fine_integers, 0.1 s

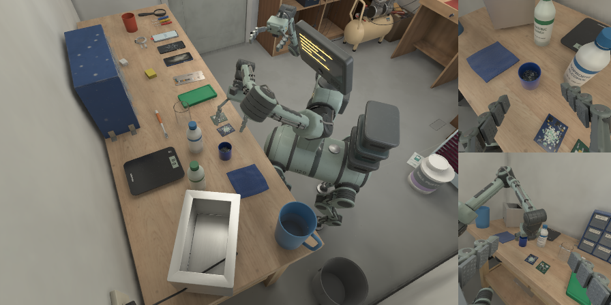R 379 -60 285, 18 97 -18, 98 -19 -5, 116. L 412 270 107, 3 68 -74, 98 12 15, 92. Camera 160 951 943, 20 -54 -82, -94 -35 0
37907,-5975,28473,-15033,-11936,-12117,11600,41238,26967,10706,-16458,-19842,-8010,9189

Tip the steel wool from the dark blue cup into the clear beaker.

37900,-5958,28470,-15034,-11940,-12119,11600,40388,27824,10206,-17287,-17913,-8258,8789
